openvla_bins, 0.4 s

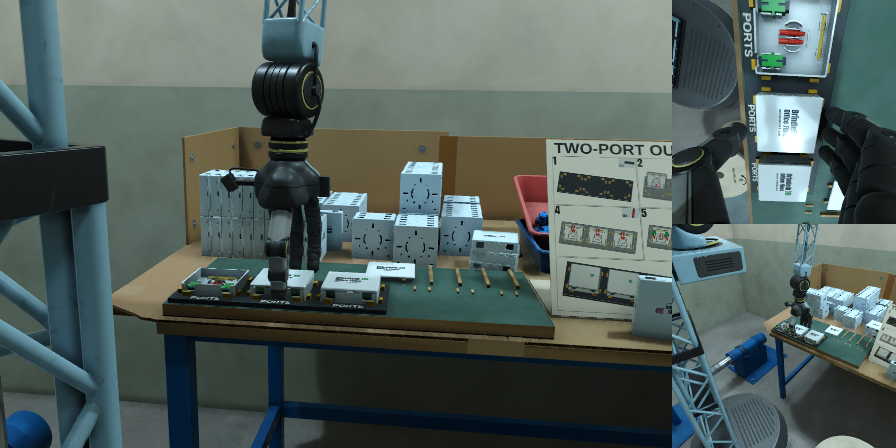R -76 72 953, -2 98 22, 13 -21 97, 102, tips 0 -62 176, 30 63 178, 0 63 178, -30 63 178. Base. Camera 339, 1 -98 -21

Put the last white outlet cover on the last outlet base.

128 114 125 128 128 128 169 128 128 128 128 127 128 128 126 128 128 126 128 128 128 128
